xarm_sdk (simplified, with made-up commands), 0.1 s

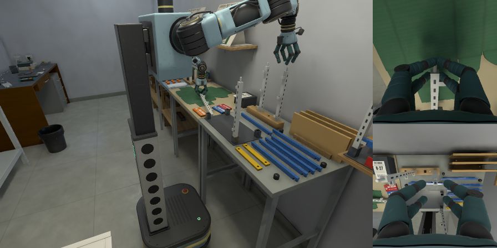R 621 -98 1157, 18 0 -98, 0 -100 0, 32, tips 18 -24 131, 19 24 131, -19 24 131, -19 -24 131. L 435 492 829, 3 15 -99, 98 -20 0, 0, tips 19 8 126, 19 -3 123, -19 -14 130, -19 14 130. Base. Camera -193 -855 1350, 31 83 -47, 93 -36 -3
right.set_servo_cartesian([621.1, -97.8, 1157.4, 179.8, -10.3, -0.1])
right.set_gripper_position(241)
right.move_thumb(18.4, -23.9, 131.0)
right.move_index(18.6, 23.9, 130.9)
right.move_middle(-18.6, 24.0, 130.8)
right.move_ring(-18.6, -23.9, 130.8)
left.set_servo_cartesian([434.8, 492.3, 829.1, 179.9, -8.9, 78.5])
left.set_gripper_position(0)
left.move_thumb(18.9, 8.4, 125.7)
left.move_index(18.6, -2.9, 122.7)
left.move_middle(-18.6, -13.9, 130.1)
left.move_ring(-18.6, 14.0, 130.4)
base.move(0.0, 0.0, 0.0)

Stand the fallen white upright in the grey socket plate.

right.set_servo_cartesian([621.1, -97.8, 1157.5, 179.8, -10.3, -0.1])
right.set_gripper_position(243)
right.move_middle(-18.6, 24.1, 130.8)
right.move_ring(-18.6, -24.0, 130.7)
left.set_servo_cartesian([434.5, 492.5, 869.2, 180.0, -9.9, 78.5])
left.set_gripper_position(124)
left.move_thumb(18.9, 18.5, 129.9)
left.move_index(18.6, -17.0, 128.8)
left.move_middle(-18.6, -9.9, 128.7)
left.move_ring(-18.6, 10.1, 128.9)
